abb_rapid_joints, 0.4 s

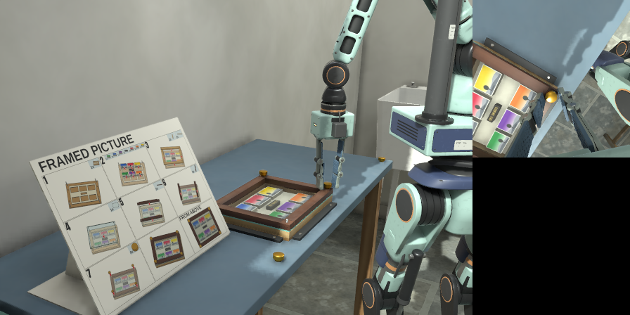R joints -103 34 -12 130 22 18 63, 15 358 66, 0 0 -100, 15 -99 0, 32. Torso joints 416. Base. Camera -1239 781 516, 95 -13 -29, -13 -99 2
MoveAbsJ [-103.0,34.2,-11.7,130.1,22.4,17.5,63.4], vmax, fine, tool0;
g_MoveTo 31.7;
Set_torso [416.2];
Set_base [0.0,0.0,0.0];

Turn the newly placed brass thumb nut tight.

MoveAbsJ [-93.1,34.0,-0.9,130.0,1.7,16.1,30.9], vmax, fine, tool0;
Set_base [-0.1,0.0,0.0];
